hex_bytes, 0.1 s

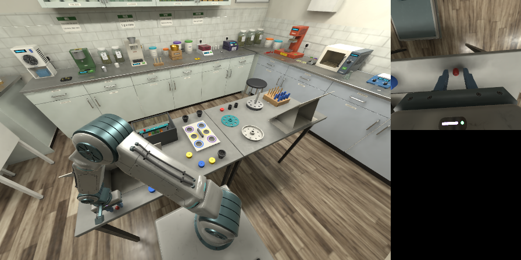R -405 751 191, 0 100 0, -90 0 -44, 36. Base. Camera 1622, 0 71 71, 100 0 0

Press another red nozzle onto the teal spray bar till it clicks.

7FF80181C800800800AD5800800800
